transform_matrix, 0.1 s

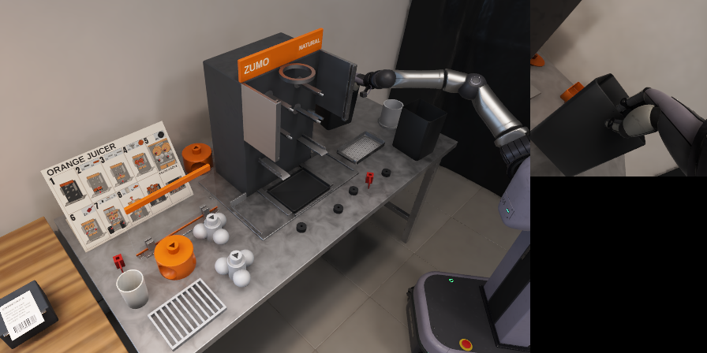R 628 -518 952, 30 -29 -91, 65 -64 42, 0, tips 15 31 105, 21 42 105, 4 41 104, -11 40 102. Base. Camera 741 940 1775, 12 -73 -68, -99 -16 0
matrix: 0.698 0.652 0.297 0.628 0.716 -0.635 -0.290 -0.518 -0.001 0.415 -0.910 0.952; gripper: 0.000; thumb: 0.015 0.031 0.105; index: 0.021 0.042 0.105; middle: 0.004 0.041 0.104; ring: -0.011 0.040 0.102
base: 0.000 0.000 0.000

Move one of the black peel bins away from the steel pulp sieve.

matrix: 0.698 0.650 0.301 0.628 0.716 -0.633 -0.294 -0.518 0.000 0.421 -0.907 0.953; thumb: 0.015 0.054 0.095; index: 0.017 0.031 0.100; middle: 0.004 0.038 0.102; ring: -0.010 0.037 0.101
